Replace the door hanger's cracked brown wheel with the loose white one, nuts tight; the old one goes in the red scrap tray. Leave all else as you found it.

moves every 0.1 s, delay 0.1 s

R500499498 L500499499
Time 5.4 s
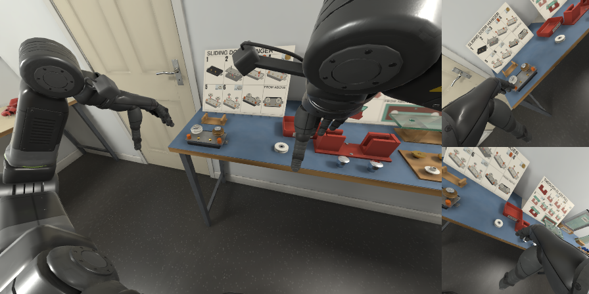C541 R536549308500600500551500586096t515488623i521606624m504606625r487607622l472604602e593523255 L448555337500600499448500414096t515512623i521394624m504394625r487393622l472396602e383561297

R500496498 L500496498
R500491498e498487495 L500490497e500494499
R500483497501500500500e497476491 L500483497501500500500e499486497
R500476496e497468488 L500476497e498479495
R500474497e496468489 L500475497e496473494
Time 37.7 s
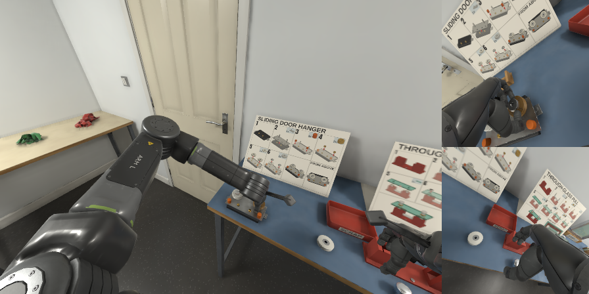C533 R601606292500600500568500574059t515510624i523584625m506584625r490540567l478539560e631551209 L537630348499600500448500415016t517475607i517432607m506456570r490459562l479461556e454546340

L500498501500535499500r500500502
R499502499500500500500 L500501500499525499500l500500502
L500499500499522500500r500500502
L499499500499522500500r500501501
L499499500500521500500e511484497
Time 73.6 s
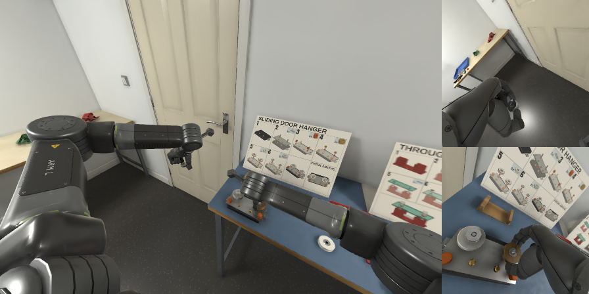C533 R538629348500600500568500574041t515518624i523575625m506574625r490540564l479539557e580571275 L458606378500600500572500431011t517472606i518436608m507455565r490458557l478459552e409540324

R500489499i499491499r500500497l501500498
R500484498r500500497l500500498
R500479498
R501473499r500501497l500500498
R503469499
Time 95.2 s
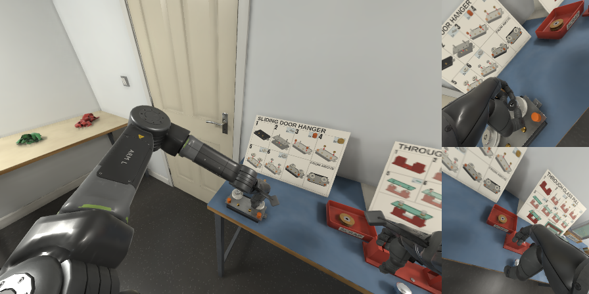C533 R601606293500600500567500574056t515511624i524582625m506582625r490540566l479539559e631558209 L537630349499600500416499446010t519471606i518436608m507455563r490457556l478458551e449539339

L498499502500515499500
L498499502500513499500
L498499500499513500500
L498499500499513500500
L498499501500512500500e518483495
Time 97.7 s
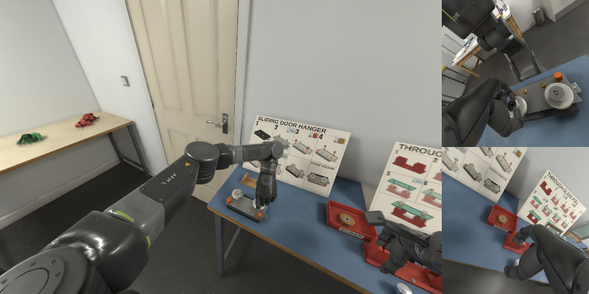C533 R601606292500600500567500574056t515511624i524582625m506582625r490540566l479539559e631558209 L537629349500600500527500596010t518471607i518437608m507455563r490457556l478458551e484564334

L501499498500499500500t500498499i501503499
L501499498500497500500t500501500i500499500
L501499498500493500500
L501499498500487500500t499502500i499498500e491497503
L500499498500471500500t499503500i499498500
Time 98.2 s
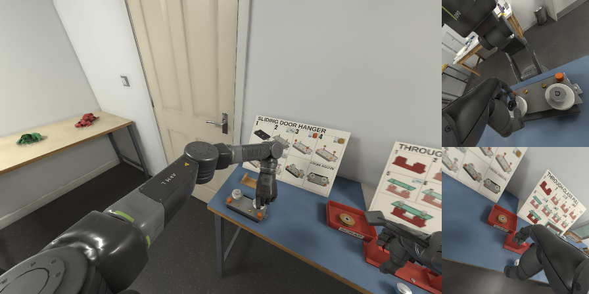C533 R601606292500600500567500574056t515511624i524582625m506582625r490540566l479539559e631558209 L537630349500600500523500597012t518472607i518435608m507455563r490457556l478458551e483564334

L500499499500454500500t499503500i500497500
L498499500500444499500t499503499e443499514
L498499500500441499500
L498498500501442499500t500500499i500499500m500500502r500501501l500501501e439491505
L498499500500443499500t500499500m500501506r500501504l500500503
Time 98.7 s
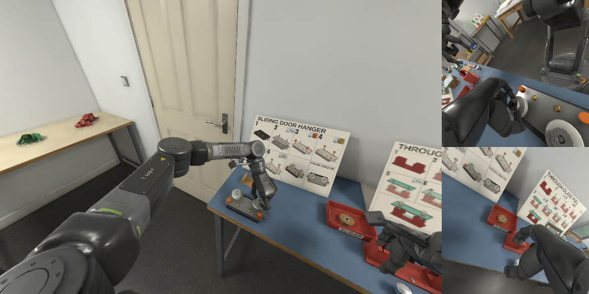C533 R601606292500600500567500574056t515511624i524582625m506582625r490540566l479539559e631558209 L537630348499600500449499586017t517476606i518432608m507455563r490457556l478458551e461563339

L499498500500450498500l501502505e461482500
L500498500500457498500m500500506r500501507l501501503
L500498500501462499500m500500506r500501505l501502505e488468499
L499499499500467499500r500501505
L499498499500473499500r500500502l500501504
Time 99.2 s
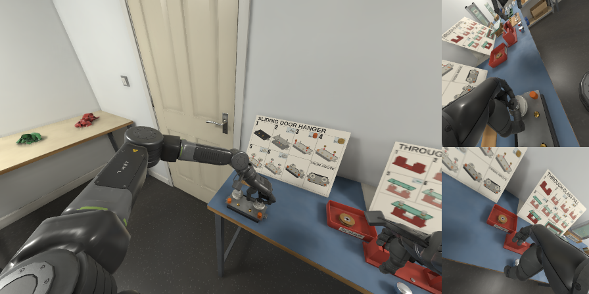C533 R601606292500600500567500574056t515511624i524582625m506582625r490540566l479539559e631558209 L537630349499600500402499517016t517475606i517431608m507456571r490459563l478460556e444553340

L499499499500476500500r500500502
L499498499500477500500e504486499
L499499498500476500500e496504501
Re500499500 L499500499500471500500e489526502
L500499500500464499500e491540501
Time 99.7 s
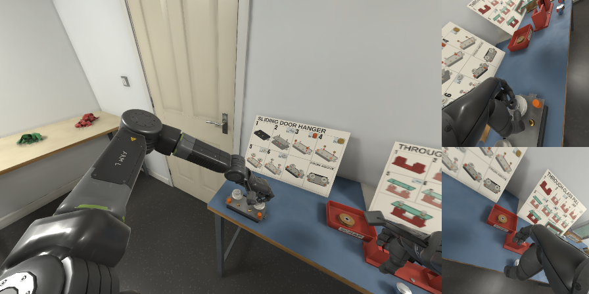C533 R601606293500600500567500574056t515511624i524582625m506582625r490540566l479539559e631558209 L536630349499600500404499473016t517475606i517431608m507456574r490459566l478461560e444544339

L499498502501457499500e500540501
L499497502501450499500
L500499500501445500500
L501498499500442500500e547513501
L500499498500441500500e552507499
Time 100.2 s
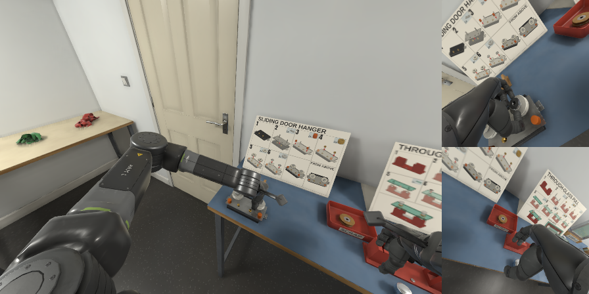C533 R601606293500600500567500574056t515511624i524582625m506582625r490540566l479539559e631558209 L537630349500600499451500413016t517475606i517431608m507456574r490459566l478461560e449560340

L500499498500442500500e553505496
L499499498501442501500
L499500498500442501500m500500501e549501490
L499500498499441501500e550486488
L500498499500442501500e545482487
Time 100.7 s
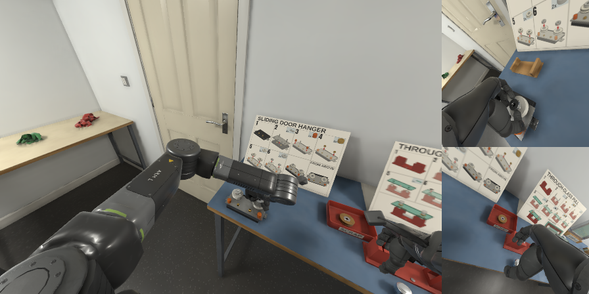C533 R601606292500600500567500574056t515511624i524582625m506582625r490540566l479539559e631558209 L536630348501600500550499414016t517475606i517431608m507456574r490459566l478461560e473564338

L500498499500446501500
L499498499500465500500
L498499499499486500500
hold
hold
